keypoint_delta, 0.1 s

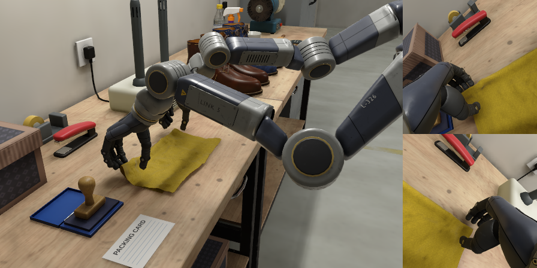R -75 424 945, 3 100 -1, -93 3 38, 35, tips 15 22 125, 21 72 125, 4 72 125, -13 72 122, -28 75 109. L -156 425 742, 3 100 -1, 92 -3 -38, 36, tips 15 -21 124, 21 -72 125, 4 -73 126, -13 -73 122, -28 -74 110. Camera 466, 0 43 90, 100 0 0

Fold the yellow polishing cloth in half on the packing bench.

R506502498467505513475491509t500502500i500500500m500500500r500498500l500498500 L506501497468506515476492511t500499500i500500500m500501500r500503500l500502500
